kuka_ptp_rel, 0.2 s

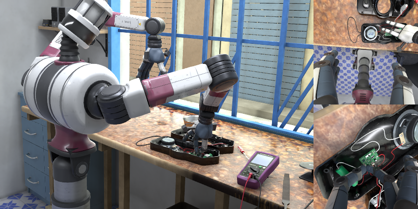R joints 114 36 44 98 -64 -43 -24, 547 -180 1009, 9 26 -96, 38 88 27, 0, tips 0 -7 144, 23 91 138, 0 7 146, -23 90 139. L joints 136 11 66 87 136 83 -27, 460 8 1289, 0 0 -100, 0 -100 0, 126, tips 0 76 145, 23 -74 147, 0 -74 147, -23 -74 147. Torso joints 316. Camera -713 -1167 1591, 69 68 -23, 71 -71 2

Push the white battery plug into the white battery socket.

R: PTP_REL {A1 0.55, A2 0.16, A3 0.04, A4 0.26, A5 0.22, A6 -0.36, A7 0.01}
R: GRIP(11.4)
R: SET_thumb({thumb_x 0.0, thumb_y -3.6, thumb_z 0.6})
R: SET_index({index_x 0.0, index_y 4.9, index_z -3.4})
R: SET_middle({middle_x 0.0, middle_y 2.7, middle_z 1.4})
R: SET_ring({ring_x 0.0, ring_y 1.4, ring_z -0.3})
L: PTP_REL {A1 0.05, A2 0.04, A3 0.01, A4 0.11, A5 0.01, A6 -0.03, A7 0.06}
